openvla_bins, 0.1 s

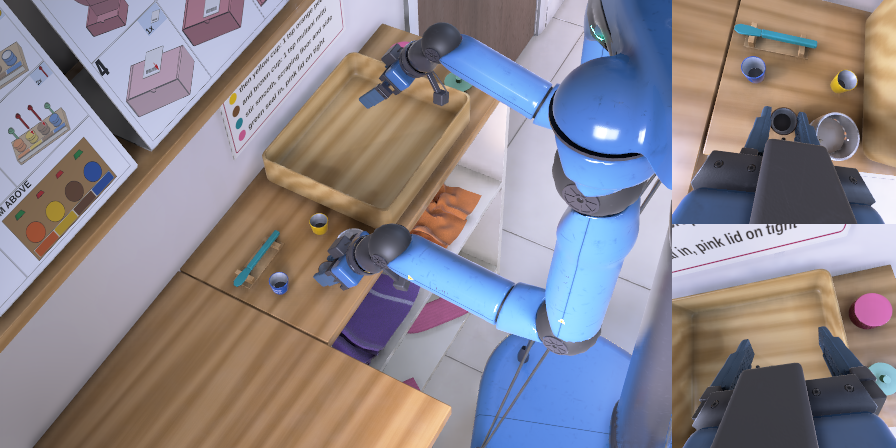R 90 -284 2017, -47 22 86, 53 -70 47, 94. L -13 85 1842, -47 22 86, 54 -70 47, 36. Base. Camera 1554, -10 -60 -79

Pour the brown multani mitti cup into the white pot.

128 128 128 128 128 128 255 128 130 130 128 128 128 87 128 128 128
